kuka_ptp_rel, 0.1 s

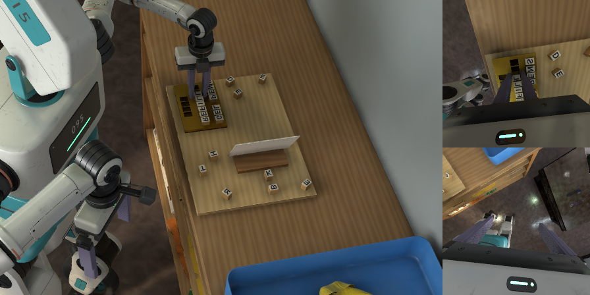R joints 137 50 -100 120 -51 98 -111, 316 -197 310, 0 0 -100, 0 -100 0, 128. L joints 116 118 -119 127 -103 92 137, 235 479 43, 0 0 -100, 82 57 0, 26. Torso joints 395. Base. Camera 706 -800 1507, -18 60 -78, 93 37 7

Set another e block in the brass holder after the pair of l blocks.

R: PTP_REL {A1 0.10, A2 -0.06, A3 0.07, A4 -0.18, A5 0.13, A6 0.15, A7 -0.04}
L: PTP_REL {A1 0.75, A2 0.07, A3 1.22, A4 0.29, A5 0.88, A6 1.75, A7 0.03}
L: GRIP(28.9)
SET_torso({t1 -1.2})
